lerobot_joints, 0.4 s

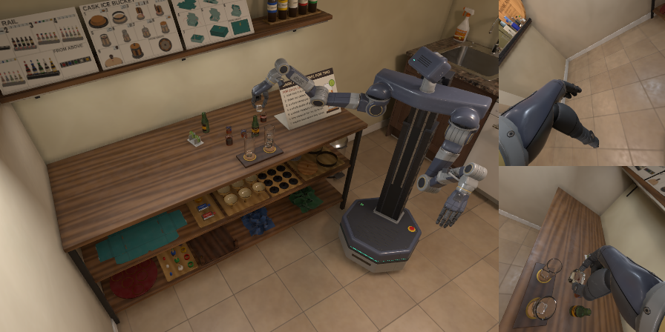R joints 64 96 -27 39 38 -90 -1, 488 -687 330, 4 -3 -100, 77 -64 4, 15, tips 16 26 125, 16 69 125, 6 45 62, -10 43 56, -22 42 51. L joints -5 20 45 128 13 -115 -35, 381 310 63, 0 -4 -100, -100 4 0, 96, tips 15 12 123, 21 -106 124, 4 -106 125, -13 -107 122, -28 -104 102. Torso joints 553. Base. Camera 1731 306 1328, -56 -49 -67, -63 77 -3
{"right_j1.pos": 63.6, "right_j2.pos": 96.4, "right_j3.pos": -27.0, "right_j4.pos": 39.3, "right_j5.pos": 37.5, "right_j6.pos": -90.5, "right_j7.pos": -1.1, "right_grip.pos": 16, "right_thumb_x.pos": 16.3, "right_thumb_y.pos": 26.5, "right_thumb_z.pos": 124.6, "right_index_x.pos": 15.7, "right_index_y.pos": 68.5, "right_index_z.pos": 125.1, "right_middle_x.pos": 6.2, "right_middle_y.pos": 45.0, "right_middle_z.pos": 62.4, "right_ring_x.pos": -10.4, "right_ring_y.pos": 43.0, "right_ring_z.pos": 55.6, "right_little_x.pos": -22.2, "right_little_y.pos": 42.2, "right_little_z.pos": 50.6, "left_j1.pos": -5.1, "left_j2.pos": 20.5, "left_j3.pos": 45.3, "left_j4.pos": 127.8, "left_j5.pos": 13.5, "left_j6.pos": -115.1, "left_j7.pos": -34.5, "left_grip.pos": 100, "left_thumb_x.pos": 15.1, "left_thumb_y.pos": 12.0, "left_thumb_z.pos": 123.1, "left_index_x.pos": 21.1, "left_index_y.pos": -105.7, "left_index_z.pos": 124.2, "left_middle_x.pos": 4.0, "left_middle_y.pos": -106.2, "left_middle_z.pos": 125.3, "left_ring_x.pos": -12.5, "left_ring_y.pos": -106.9, "left_ring_z.pos": 121.5, "left_little_x.pos": -28.1, "left_little_y.pos": -104.4, "left_little_z.pos": 102.2, "t1.pos": 552.6, "forward.pos": 0.0, "left.pos": 0.0, "turn_left.pos": 0.0}

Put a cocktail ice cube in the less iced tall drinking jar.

{"right_j1.pos": 63.9, "right_j2.pos": 96.3, "right_j3.pos": -26.9, "right_j4.pos": 39.7, "right_j5.pos": 37.6, "right_j6.pos": -90.7, "right_j7.pos": -1.2, "right_grip.pos": 0, "right_thumb_x.pos": 17.3, "right_thumb_y.pos": 37.5, "right_thumb_z.pos": 122.2, "right_index_x.pos": 16.8, "right_index_y.pos": 58.4, "right_index_z.pos": 122.6, "right_middle_x.pos": 6.2, "right_middle_y.pos": 45.0, "right_middle_z.pos": 62.3, "right_ring_x.pos": -10.6, "right_ring_y.pos": 43.3, "right_ring_z.pos": 55.6, "right_little_x.pos": -21.8, "right_little_y.pos": 42.2, "right_little_z.pos": 50.5, "left_j1.pos": -5.0, "left_j2.pos": 20.4, "left_j3.pos": 45.4, "left_j4.pos": 128.1, "left_j5.pos": 13.7, "left_j6.pos": -115.2, "left_j7.pos": -34.5, "left_grip.pos": 100, "left_thumb_x.pos": 15.1, "left_thumb_y.pos": 12.0, "left_thumb_z.pos": 123.1, "left_index_x.pos": 21.1, "left_index_y.pos": -105.7, "left_index_z.pos": 124.2, "left_middle_x.pos": 4.0, "left_middle_y.pos": -106.2, "left_middle_z.pos": 125.3, "left_ring_x.pos": -12.5, "left_ring_y.pos": -106.9, "left_ring_z.pos": 121.5, "left_little_x.pos": -28.1, "left_little_y.pos": -104.4, "left_little_z.pos": 102.2, "t1.pos": 552.6, "forward.pos": 32.5, "left.pos": 6.9, "turn_left.pos": 1.2}
